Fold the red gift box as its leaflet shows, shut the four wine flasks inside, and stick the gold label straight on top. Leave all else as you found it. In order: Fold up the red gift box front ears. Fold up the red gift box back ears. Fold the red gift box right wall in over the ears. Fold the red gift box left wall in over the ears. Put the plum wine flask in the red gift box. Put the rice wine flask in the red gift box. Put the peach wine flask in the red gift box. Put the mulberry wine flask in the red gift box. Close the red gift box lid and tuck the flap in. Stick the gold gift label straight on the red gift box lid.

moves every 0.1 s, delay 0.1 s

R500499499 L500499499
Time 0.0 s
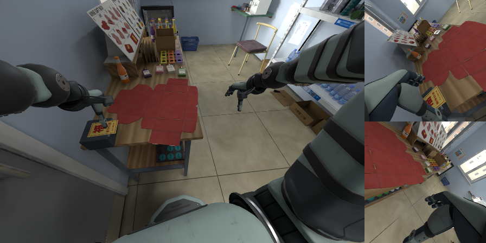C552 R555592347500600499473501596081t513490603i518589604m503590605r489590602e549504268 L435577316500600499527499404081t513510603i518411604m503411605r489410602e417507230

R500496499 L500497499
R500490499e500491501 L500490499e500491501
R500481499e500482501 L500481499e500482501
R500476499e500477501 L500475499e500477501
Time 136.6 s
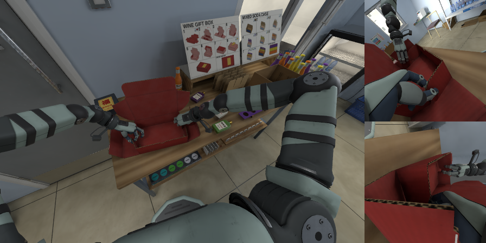C552 R501633350498584555403511480001t518545599i520555605m503562605r490562603e580549310 L439633324505598483403501474013t527466603i521458601m503424605r493477564e396550269

R502502499t500499500i499493498 Lt481475487
R502502499t500501500i500501500 Lt483468481
R502500499t500503499m500501500r500501500 Lt488462475
R501499499i500503501m500502500r500502500 Lt494462472
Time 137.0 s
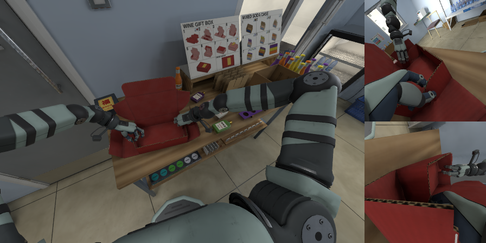C552 R501633350499584555403511480004t518541601i520553604m503562605r490562603e580549310 L439633324505598483403501474014t519467604i521457601m503424605r493478564e396550269

R500498499t500501499i500501500m500502500
R500496500t500498499i500501500m500503500r500503500 Lt511498500r500499502
R500490499497500500500t499489502i499504499m500506500r500506500 Lt522514508r500499500
R499483496493499501500t497476503i499510499m500509500r500509500 Lt522532516
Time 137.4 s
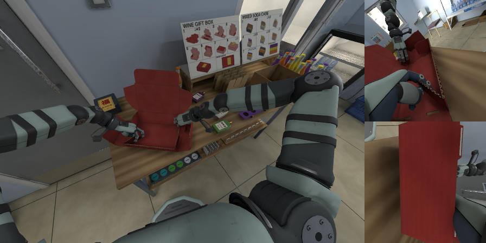C552 R502632349499584554403512480007t517542600i520559605m503564605r490565602e580548309 L439634323505598482404500473000t505442590i520461599m503423605r493477566e396550268

R498472495488499502500t496469503i498512499m500511500r500510500 Lt526538510
R498465494484498502500t497474502i498512500m500512500r500511500 Lt527542508
R498465495483497504500t498482501i499510501m500512500r500511500 Lt530535503
R500470496483497506500t499487501i499510501m500512500r500511499
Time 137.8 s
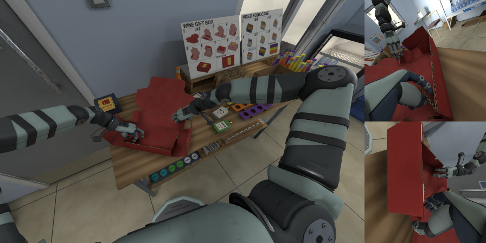C552 R501622347496592540403506477047t514514604i518571605m503576605r490576603e581543306 L439634323505598482404500474020t513476606i519463599m503423605r493476565e396550268

R504476498484497508500t499488500i500510500m500510500r500509499 Lt490469494i499503498
R506480499484497510500t500488500i500508500r500507500
R507486500487498509500t500489499i500508499r500504500
R504493500493499505500t500492499 Lt490483496i498506496
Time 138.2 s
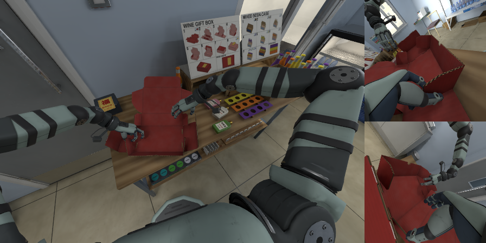C552 R502612345484597517404489473077t513498605i518584605m503589605r490588602e585544305 L439635323505598482404500474019t525476606i517466596m503423605r493476565e396550268

Lt490484496i497508494
Lt491484495i496510492
R500498499499500501500 Lt495484495i496511491
R502495500496499504500 Lt500484495
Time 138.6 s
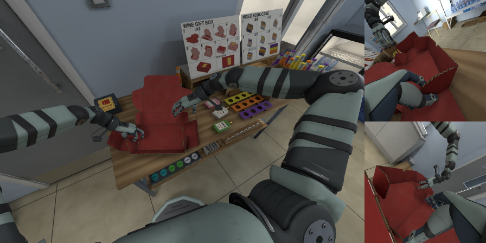C552 R502610346479597511405483473081t513490603i518589604m503590605r490590602e586546305 L439634323505598482404500474018t518474606i518465597m503423605r493476565e396550268

R504491501492498507500 Lt503484495i495511490
R505488501488498509500
R505487500488498509500
R505490499491498507500
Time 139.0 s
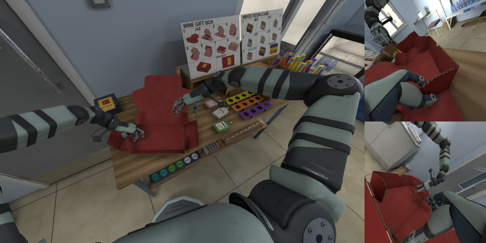C552 R503607346471596500408472474081t513490603i518589604m503590605r490590602e587549305 L439634323505598482404500474018t519475606i518465597m503423605r493476565e396550268

R503494499494499504500
R501497499497500502500
hold
hold
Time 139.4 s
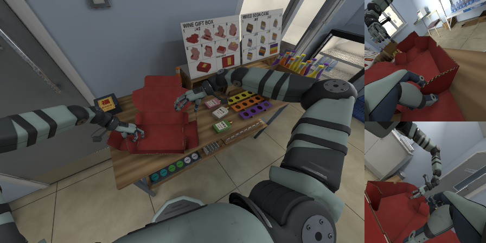C552 R504604346464593490410463476081t513490603i518589604m503590605r490590602e589552305 L439635323505598482404500474018t519475606i518465597m503423605r493476565e396550268

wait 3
L499499498
R499499499
hold
hold
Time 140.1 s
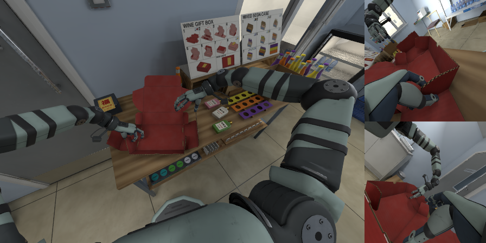C552 R504604346464593490411463476081t513490603i518589604m503590605r490590602e589552305 L439634322505598482404500474018t519475606i518465597m503423605r493476565e396550268

hold
Rt500499500i500502499
Rt500493497i500508496m500504498r500502499
Rt498486493i500516491m500512494r500508496
Rt500483489i500519488m501514491r500514492
Rt498486489i500516489m501514490r500515490
Ri500512490m500511491
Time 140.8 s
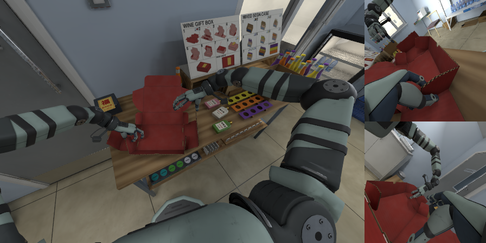C552 R504604346464593490411463476081t512477597i518600599m503599600r490597598e589552305 L439634322505598482404500474018t519475606i518465597m503423605r493476565e396550268

Rt499496496i500509492r500508493
Rt501498498i500506494r500505495
Rt502499499i500504495
Ri500503496
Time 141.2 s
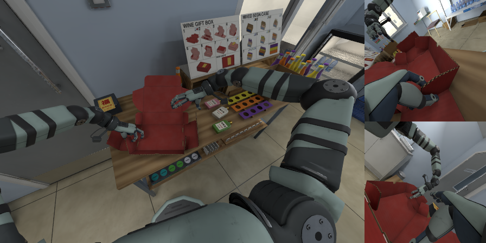C552 R504604346464593490411463476081t511469590i517610592m503610591r490610589e589552305 L439634322505598482404500474018t519475606i518465597m503423605r493476565e396550268

Ri500503496
Ri500502496
hold
hold
